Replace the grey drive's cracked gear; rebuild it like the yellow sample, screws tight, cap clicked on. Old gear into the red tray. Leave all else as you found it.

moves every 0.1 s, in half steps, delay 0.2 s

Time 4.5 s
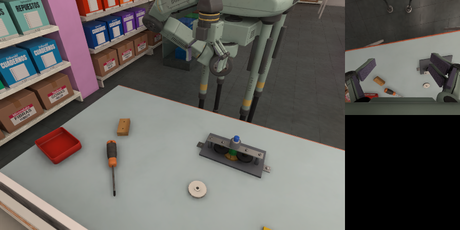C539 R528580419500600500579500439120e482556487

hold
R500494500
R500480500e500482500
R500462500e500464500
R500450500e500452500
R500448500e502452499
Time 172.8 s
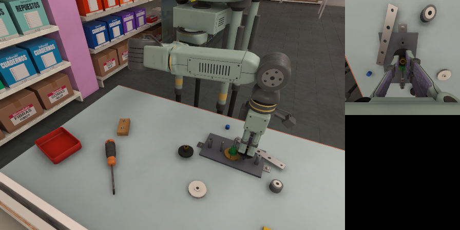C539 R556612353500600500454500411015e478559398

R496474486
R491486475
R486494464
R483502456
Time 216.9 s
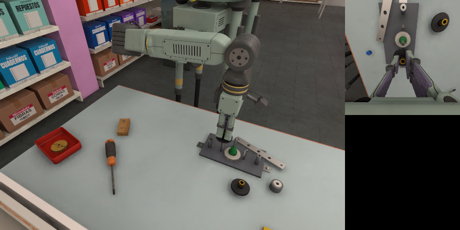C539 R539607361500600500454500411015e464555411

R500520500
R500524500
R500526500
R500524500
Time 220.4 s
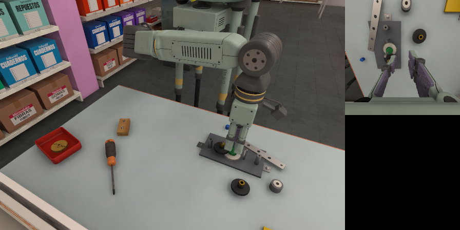C539 R543602343500600500454500411030e476555402

R514546422
R513554435
R507552462
R503538486
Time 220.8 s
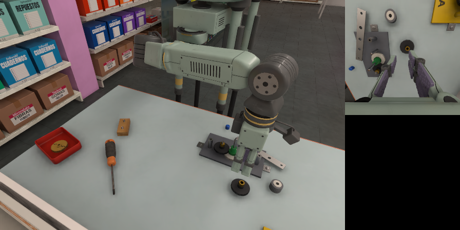C539 R546609329500600501454501411030e485560394

R501518497
hold
R500500500
hold
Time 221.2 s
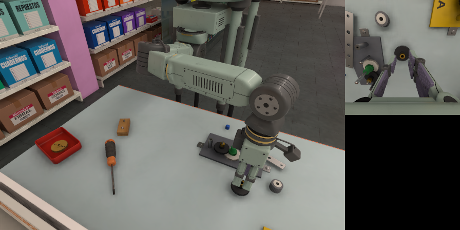C539 R546614327500600500454500411030e485563393

R500504500
R501510502
R502520503
R501528502
R500530500
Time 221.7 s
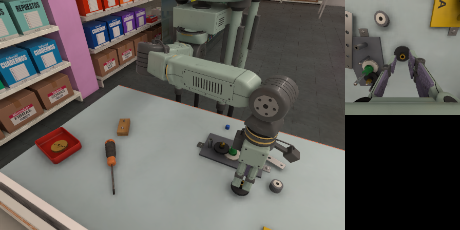C539 R546616327500600500454500411030e485564393

R498524501
R500516500
hold
hold
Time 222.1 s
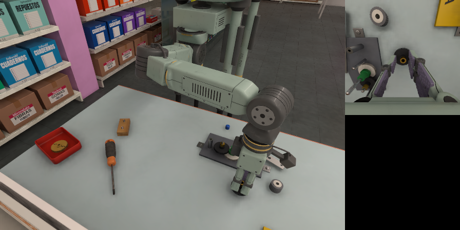C539 R546621327500600500454500411030e484566393

hold
R498500501500500500481
hold
R500500500
hold
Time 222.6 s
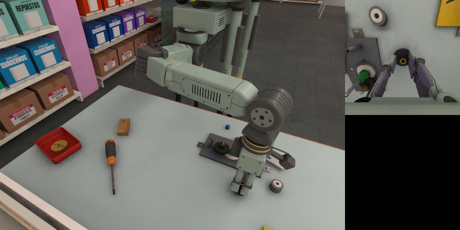C539 R546622327500600500454500411030e484566393

hold
hold
hold
hold
hold
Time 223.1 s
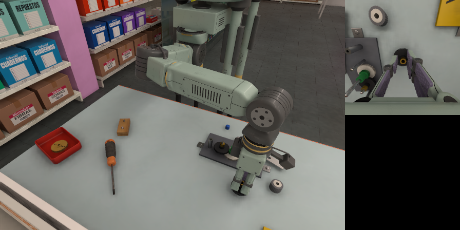C539 R546622327500600500454500411015e484566393

hold
R500500500500500500495
R500500500500500500504
hold
hold
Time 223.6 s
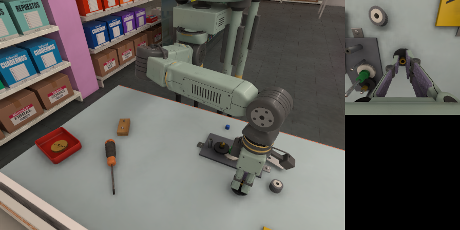C539 R546622327500600500454500411015e484566393

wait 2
R500492500
R500482500
R501468502
R502458506
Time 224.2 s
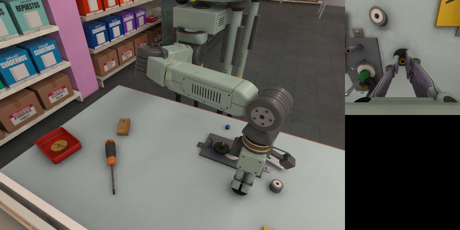C539 R546620327500600500454500411015e484565393

R505452511
R505452516
R508458523
R512462530
